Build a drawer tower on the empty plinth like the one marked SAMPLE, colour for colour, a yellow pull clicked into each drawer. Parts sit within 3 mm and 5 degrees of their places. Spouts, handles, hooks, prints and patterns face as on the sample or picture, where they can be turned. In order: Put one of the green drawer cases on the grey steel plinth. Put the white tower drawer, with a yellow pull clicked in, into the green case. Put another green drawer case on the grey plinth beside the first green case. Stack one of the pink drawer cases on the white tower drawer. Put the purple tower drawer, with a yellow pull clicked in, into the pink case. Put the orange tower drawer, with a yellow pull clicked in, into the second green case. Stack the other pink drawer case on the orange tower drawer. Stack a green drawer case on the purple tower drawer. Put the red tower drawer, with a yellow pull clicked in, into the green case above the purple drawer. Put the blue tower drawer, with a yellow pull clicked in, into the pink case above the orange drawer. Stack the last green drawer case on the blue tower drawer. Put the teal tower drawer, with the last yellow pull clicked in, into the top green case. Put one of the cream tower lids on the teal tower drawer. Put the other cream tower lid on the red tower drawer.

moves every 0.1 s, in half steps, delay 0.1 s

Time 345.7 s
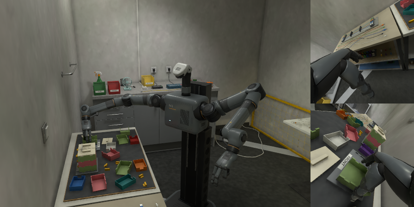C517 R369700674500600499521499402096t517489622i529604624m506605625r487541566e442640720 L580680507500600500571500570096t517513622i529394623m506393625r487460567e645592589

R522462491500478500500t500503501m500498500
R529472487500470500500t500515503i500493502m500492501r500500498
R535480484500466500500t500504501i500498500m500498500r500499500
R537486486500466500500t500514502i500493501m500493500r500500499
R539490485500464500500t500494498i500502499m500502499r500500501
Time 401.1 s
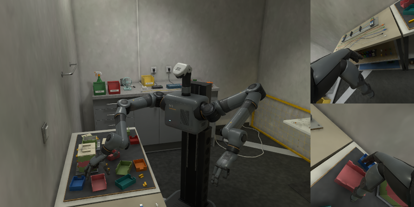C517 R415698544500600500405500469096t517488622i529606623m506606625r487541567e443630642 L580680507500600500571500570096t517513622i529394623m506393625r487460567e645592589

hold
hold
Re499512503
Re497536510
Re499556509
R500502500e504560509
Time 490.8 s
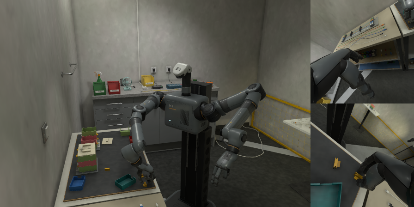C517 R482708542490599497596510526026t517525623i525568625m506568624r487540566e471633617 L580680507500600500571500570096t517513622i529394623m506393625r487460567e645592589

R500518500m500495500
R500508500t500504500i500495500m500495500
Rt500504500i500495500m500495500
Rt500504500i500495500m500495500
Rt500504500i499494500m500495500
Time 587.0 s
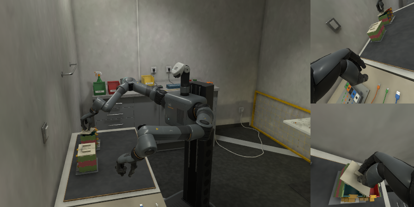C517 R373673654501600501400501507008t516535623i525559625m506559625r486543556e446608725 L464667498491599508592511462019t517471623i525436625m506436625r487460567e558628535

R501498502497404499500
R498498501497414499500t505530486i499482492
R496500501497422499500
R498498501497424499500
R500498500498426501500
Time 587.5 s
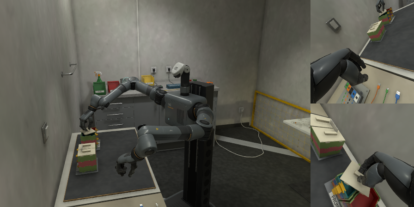C517 R373674654501600501428501431008t516535623i525559624m506559624r486543556e452608734 L464667498491599508592511462019t517471623i525436625m506436625r487460567e559628535

R500498500498424501500
R500498500500416500500e469530465
R501498497499410498500
R502502499497422499500
R501500497497440499500
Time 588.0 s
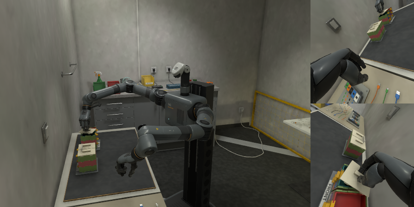C517 R373673654500600500494500400008t516535623i525559624m506559624r486543556e446613726 L464667498491599507592511462019t517471623i525436625m506436625r487460567e559628535

R502500499500460500500
R503498501500474500500
R503498501503488501500
R503498501
R504500500503500501500
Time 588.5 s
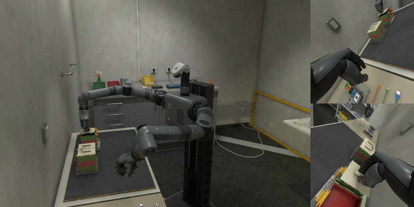C517 R373673654499600500521500402008t516535623i525559624m506559624r486543556e441617718 L464667498491599508592511462019t517471623i525436625m506436625r487460567e559628535

R504500500
hold
hold
hold
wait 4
R503508501497502503500
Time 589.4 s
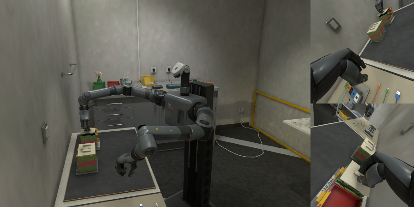C517 R374673654499600501521501402008t516535623i525559624m506559624r486543556e442617719 L464667498491599508592511462019t517471623i525436625m506436625r487460567e559628535

R504516500496502506500
R504514500
R502510499
R500508500
R500508500
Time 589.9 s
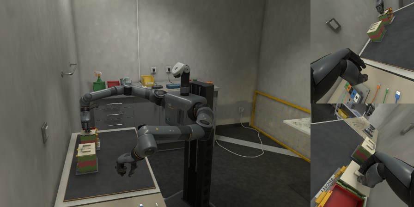C517 R374676654496600499520500402008t516535623i525559624m506559624r486543556e443617721 L464667498491599508592511462019t517471623i525436625m506436625r487460567e559628535

R502506499
R502506499
R500506500
R500504500
hold
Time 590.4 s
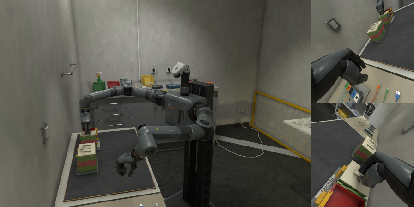C517 R374678653496600499520500402008t516535623i525559624m506559624r486543556e442618721 L464667498491599508592511462019t517471623i525436625m506436625r487460567e559628535

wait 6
Rt503516494i499491497m500492496
R500500500t500499500i500499500m500499500
R500498500i500501500m500501500
Rt500499500i500502500m500502500e501490497
R500496500t500499500i500502500m500503500
R500492500t500498500i500503500m500503500
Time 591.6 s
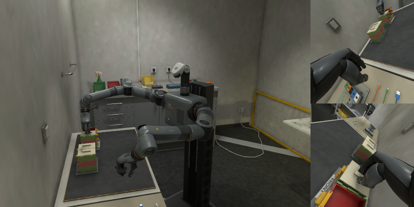C517 R374678653497600499520500402013t516532624i525561625m506561625r486543556e442617721 L464667498491599508592511462019t517471623i525436625m506436625r487460567e559628535

R501488502t500492500i501508500m500508500r500499504
R501484502r500497506
R500484500t500495500r500497507
R500486500r500499505
R500490500r500500504
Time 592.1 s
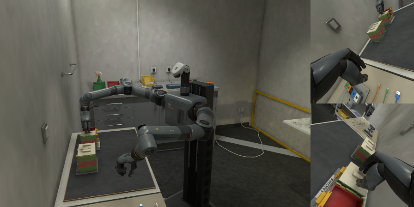C517 R374675654496600499520500402028t516524624i526569625m506569625r487540563e443616721 L464667498491599508592511462019t517471623i525436625m506436625r487460567e559628535

Rr500500503
Rr500500502
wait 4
R498494507500504500500
R495486515500510500500
R490482525500518500500
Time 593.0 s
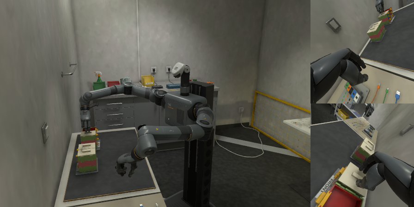C517 R374673654497600499519500402028t516524624i526569625m506569625r487540566e443616721 L464667498491599508592511462019t517471623i525436625m506436625r487460567e559628535

R488484535499524498500
R486488546499528498500
R484492551500532500500
R482496554500534500500
R482500554500536500500
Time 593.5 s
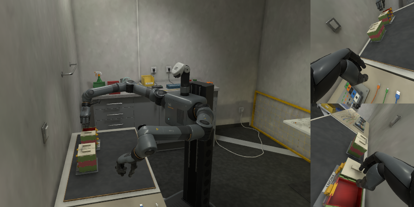C517 R370670664497600500496499400028t516524624i526569625m506569625r487540566e447613729 L464667498491599508592511462019t517471623i525436625m506436625r487460567e559628535

R480502555502536499500
R482504554502536499500
R482506554500536500500
R480508555499536498500
R480512555499536498500
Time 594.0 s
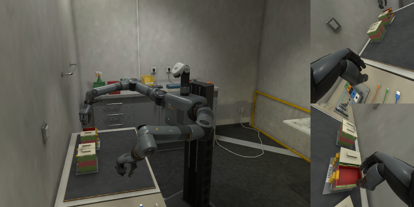C517 R365670679498600501463500407028t516524624i526569625m506569625r487540566e453611737 L464667498491599508592511462019t517471623i525436625m506436625r487460567e559628535

R481518557500536500500
R482534554500536500500
R480552555500536500500
R482568554500534500500
R484574551500532500500
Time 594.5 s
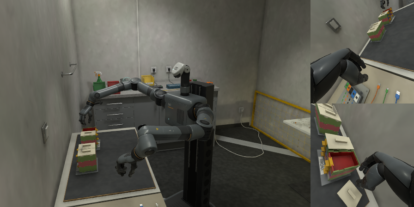C517 R360678693499600500435500424028t516524624i526569625m506569625r487540566e457612741 L464667498491599508592511462019t517471623i525436625m506436625r487460567e559628535

R484570543500528500500
R488560535500524500500
R492546524500516500500e493504492
R496534517503510501500
R497514508501506502500
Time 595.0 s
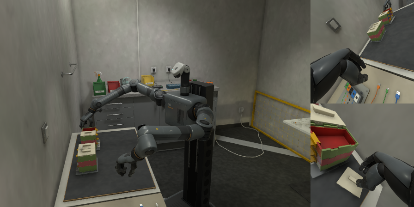C517 R357695704500600500419500442028t516524624i526569625m506569625r487540566e455615741 L464667498491599508592511462019t517471623i525436625m506436625r487460567e559628535

hold
hold
hold
hold
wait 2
R499512498
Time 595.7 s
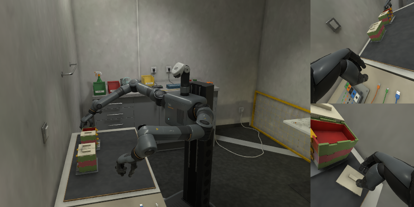C517 R356697705500600500417500444028t516524624i526569625m506569625r487540566e455615741 L464667498491599508592511462019t517471623i525436625m506436625r487460567e559628535

R499524496
R497534497
R497536497
R499536498
R500530500t501503500i500497500m500497500
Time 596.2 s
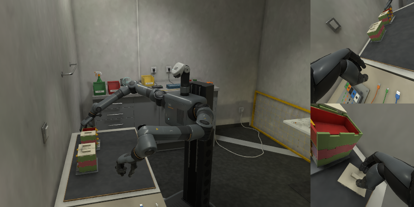C517 R356704704500600500417500444028t516524624i526569625m506569625r487540566e453617739 L464667498491599508592511462019t517471623i525436625m506436625r487460567e559628535

R501522502t501505500i500495500m500495500
R502516499t500505500m500495500
Rt500504500i500495500m500495500
Rt500504500i500495500m500495500
Rt500504500i500495500m500495500
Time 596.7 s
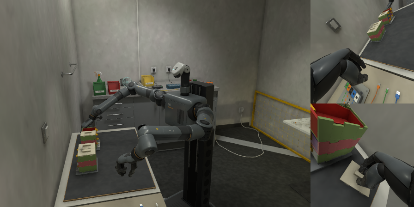C517 R356709704499600500417500444017t517529624i525563625m506563625r487540566e451619738 L464667498491599508592511462019t517471623i525436625m506436625r487460567e559628535

Rt500505500i500495500m500494500
Rt500505500i499494500m500500499
Rt501506498i500497499m500497498
Rt502519493i499492496m500491495r500500498
Rt504529487i499486493m500485493r500500497
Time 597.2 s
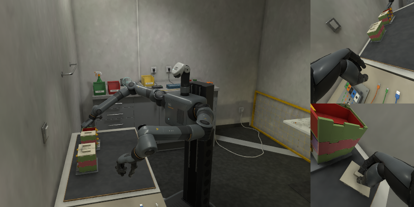C517 R356709704499600500417500444011t517532624i525559625m506560624r487540566e452619738 L464667498491599508592511462019t517471623i525436625m506436625r487460567e559628535

Rt504532485i499484493m500485493
Rt504531486m500485493r500500497
Rr500500497
hold
R498500501r500500497
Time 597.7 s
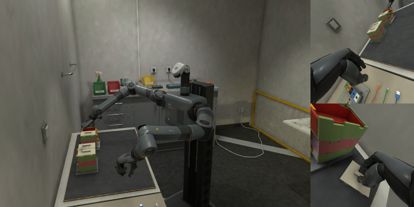C517 R356709704499600500417500444008t516534623i525559624m506559624r487540562e452619738 L464667498491599508592511462019t517471623i525436625m506436625r487460567e559628535

R498488501
R500472500
R500448500499498498500r500501498
R501428497499496498500
R502410493500494500500
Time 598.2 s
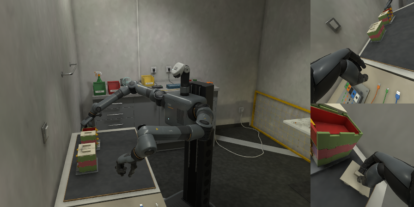C517 R356701704500600500418500443008t516534623i525559624m506559624r487541558e453617739 L464667498492599508592511462019t517471623i525436625m506436625r487460567e559628535

R505402490500490500500r500501499
R505398485500486500500
R506404483500482500500
R508424477500476500500
R511446474499470498500
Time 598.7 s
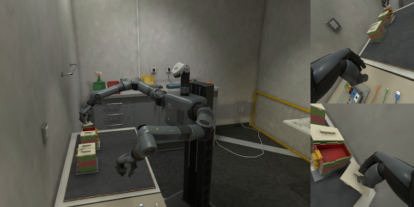C517 R357676701499600500426500433008t516534623i525559624m506559624r487542557e458611742 L464667498491599508592511462019t517471623i525436625m506436625r487460567e559628535

R512466470499466498500
R510480466500464500500
R513492467500464500500
R515494466500464500500e483498479
R516496468499464498500
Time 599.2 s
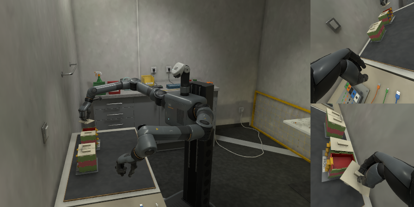C517 R360670693500600501450500413008t516534623i525559624m506559624r487542557e455611739 L464667498491599508592511462019t517471623i525436625m506436625r487460567e559628535

R513496467498464501500
R514500469500464500500
R513502467500464500500
R513502467499464498500
R513504467499464498500
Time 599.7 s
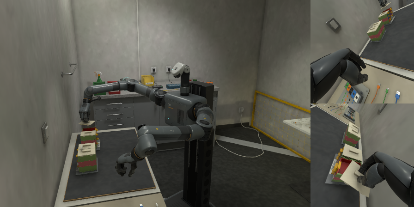C517 R364669684499600500482500402008t516534623i525559624m506559624r487542557e450612733 L464667498491599508592511462019t517471623i525436625m506436625r487460567e559628535

R514506469500464500500
R514508471500466500500
R511510474500472500500
R508510477500476500500
R507508484500482500500
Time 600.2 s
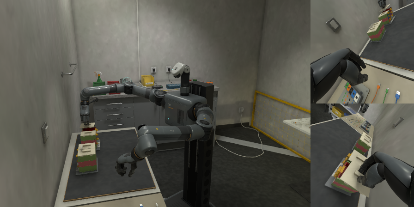C517 R367672676500600500512500401008t516534623i525559624m506559624r487542557e445616725 L464667498491599508592511462019t517471623i525436625m506436625r487460567e559628535

R505508490500488500500
R502504495500494500500
hold
hold
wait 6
R509508501499498503500
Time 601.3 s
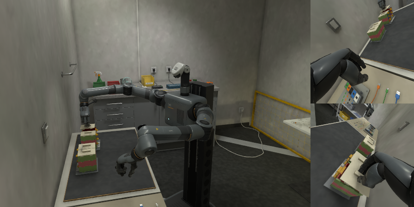C517 R368673674500600500520500402008t516534623i525559624m506559624r487542557e443617722 L464667498491599508592511462019t517471623i525436625m506436625r487460567e559628535

R514518499498496505500
R513516499
R506510500
R502508499498500501500
R500508500
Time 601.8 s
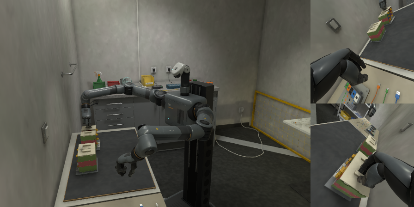C517 R370676674497600499522500402008t516534623i525559624m506559624r487542557e444617725 L464667498491599508592511462019t517471623i525436625m506436625r487460567e559628535

R500506500
R500506500
R500504500
R500504500
R500504500
hold
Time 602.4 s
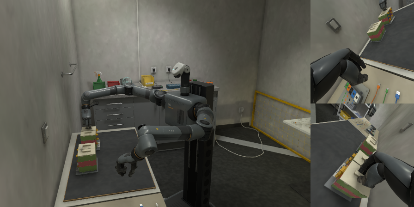C517 R370678674497600498522499402008t516534623i525559624m506559624r487542557e444618726 L464667498491599508592511462019t517471623i525436625m506436625r487460567e559628535

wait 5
R500500500
R500494500
R500492500500498500500
R502490499
R502496499e499492496
R500502500
R500508500
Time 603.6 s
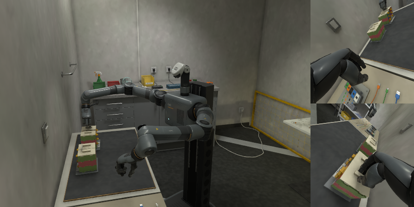C517 R370677674497600498523499403008t516534623i525559624m506559624r487542557e444617725 L464667498491599508592511462019t517471623i525436625m506436625r487460567e559628535

R500508500
R500506500
R500506500
hold
hold
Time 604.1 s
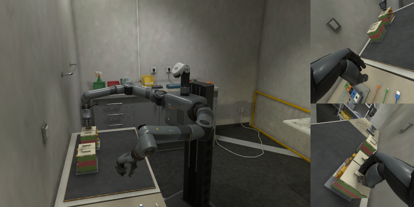C517 R370678674497600498523499403008t516534623i525559624m506559624r487542557e444617725 L464667498491599508592511462019t517471623i525436625m506436625r487460567e559628535

Rt506530486i499483493r500501499
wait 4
R500498500
R500492500
R500484500
R502480499
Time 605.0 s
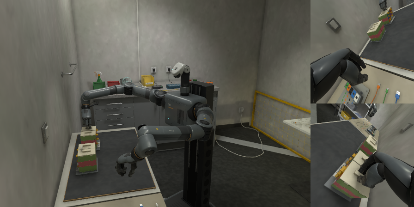C517 R370677674497600499523499403008t517535623i525559624m506558624r486543556e444617725 L464667498491599508592511462019t517471623i525436625m506436625r487460567e559628535

R502480499
R500484500
R500490500
R500496500
hold
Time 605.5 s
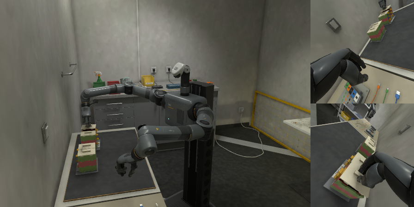C517 R370673673497600499523499403008t518535623i525559624m506558624r486543556e445616725 L464667498491599508592511462019t517471623i525436625m506436625r487460567e559628535

hold
R500500500500516500500
R500500500499534498500
R501500502499554498500t503530486m500486494
R503498501498570501500
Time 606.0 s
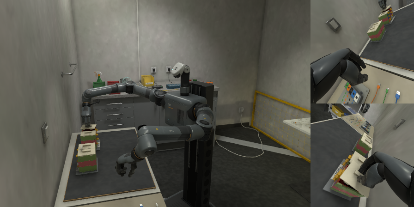C517 R370673673498600499506499400008t518535623i525559624m506558624r486543556e446615728 L464667498492599508592511462019t517471623i525436625m506436625r487460567e559628535

R503500503498578501500
R501498502497580499500
R500500500497580499500
R499500498498578501500
R501500497498576501500
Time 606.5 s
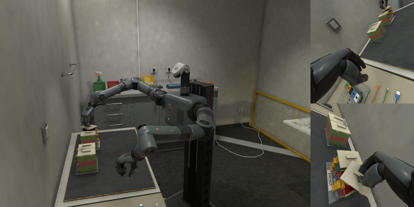C517 R370673674498600499438498421008t517535623i525559624m506559625r486543556e457610741 L464667498491599508592511462019t517471623i525436625m506436625r487460567e558628535

R502498499498576501500
R502498499498578501500
R500500500498582501500
R497500499497590499500e479502480
R497500499497602499500
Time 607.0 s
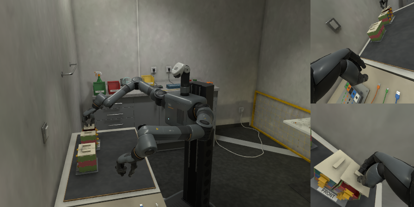C517 R370673674498600499402497482008t517535623i525559624m506559625r486543556e459610744 L464667498491599508592511462019t517471623i525436625m506436625r487460567e559628535

R497496499498610501500
R500498500498612501500
R500498500499610498500e446512422
R499500498499602498500
R501498497499588498500
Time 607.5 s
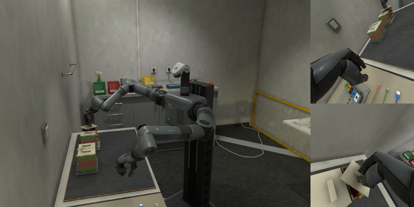C517 R370673674497600498431499572008t517535623i525559624m506559625r486543556e448613730 L464667498491599507592511462019t517471623i525436625m506436625r487460567e559628535

R502500499499570498500
R502498499499550498500
R502498499499536498500
R500498500501520497500
R496500501502508495500
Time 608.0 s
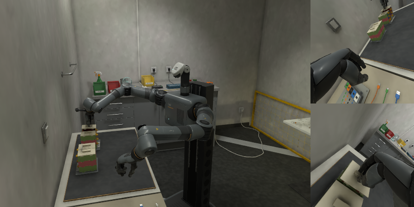C517 R370673673497600498476501597008t517535623i525559624m506559625r486543556e441616716 L464667498491599508592511462019t517471623i525436625m506436625r487460567e559628535

R494500500502502495500
R494500502502500495500
hold
R498500501
hold
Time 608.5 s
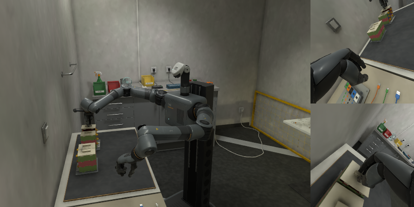C517 R369673674501600500477500597008t517535623i525559624m506559625r486543556e440617712 L464667498491599508592511462019t517471623i525436625m506436625r487460567e559628535

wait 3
Rm500485492
hold
hold
R500508500500502496500
R501516502500502494500e499500492
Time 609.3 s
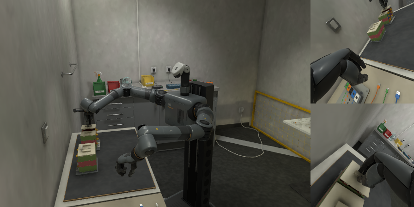C517 R369673674501600500478500597008t517535623i525559624m506559624r486543556e440617712 L464667498491599508592511462019t517471623i525436625m506436625r487460567e559628535

R501516502
R500508500499500498500
R502508499
R502508499
R500506500
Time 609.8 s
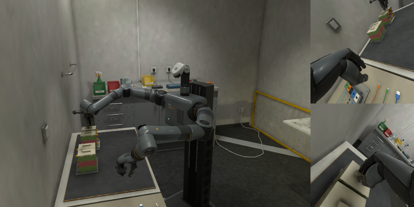C517 R369677674504600500478501598008t517535623i525559624m506559624r486543556e439617711 L464667498491599508592511462019t517471623i525436625m506436625r487460567e559628535

R500506500
R500506500
hold
R500504500
hold
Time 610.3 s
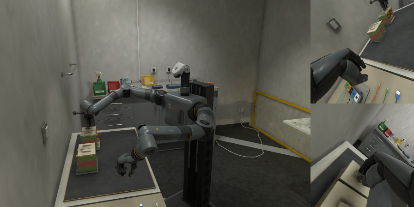C517 R369678674504600500478501598008t517534623i525559624m506559624r486543556e439618711 L464667498491599508592511462019t517471623i525436625m506436625r487460567e559628535

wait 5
Rt502516495i499491497m500492497
R500500500t500499500i500499500m500499500
Ri500501500m500501500
R500498500t500499500i500502500m500502500
R500496500t500499500i500503500m500502500
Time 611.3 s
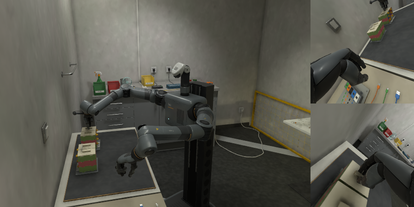C517 R369678674504600500478501598012t517532624i525560624m506560625r486543556e439618711 L464667498491599508592511462019t517471623i525436625m506436625r487460567e559628535

R500492500t500498500i500503500m500503500
R501488502t500492500i501508500m500508500r500499504
R501484502t500493500r500497506
R500484500t500495500r500497507
R500486500r500499506
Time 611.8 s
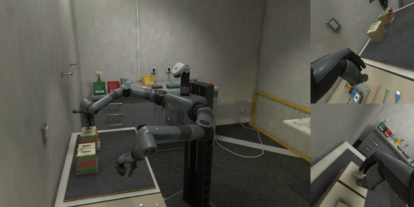C517 R369675674504600500478501598027t516525624i525568624m506568625r487541561e439617711 L464667498491599508592511462019t517471623i525436625m506436625r487460567e559628535

Rr500500504
Rr500500503
hold
R500500500
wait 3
R509490501500496500500
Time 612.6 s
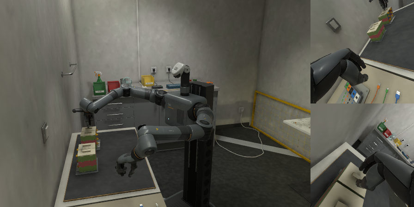C517 R369674674504600500478501598028t516524624i526569624m506569625r487540567e439617711 L464667498491599508592511462019t517471623i525436625m506436625r487460567e559628535

R520480503500492500500
R539470506501488502500
R556464511501482502500t500498500i500503500m500503499
R570460514499476503500t500492500i501508500m500509499
R580460514498474501500t500487500i501513500m500514500
